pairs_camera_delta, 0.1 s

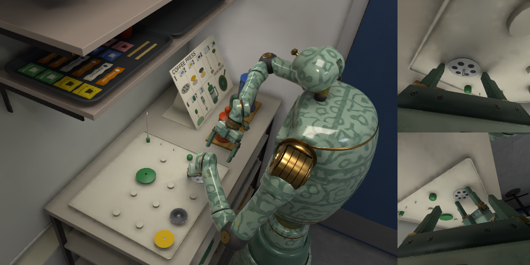R 84 81 1503, -42 86 30, 69 52 -51, 110. L 5 179 1523, -11 32 94, -99 1 -12, 86. Base. Camera 1165, 6 -75 -66

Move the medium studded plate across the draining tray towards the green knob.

R: position x=+0 y=+0 z=+0 | L: position x=-1 y=-5 z=-13 rotation rx=+0.0 ry=-0.1 rz=+0.1 | base forward=+0 left=+0 turn_left=+0.0
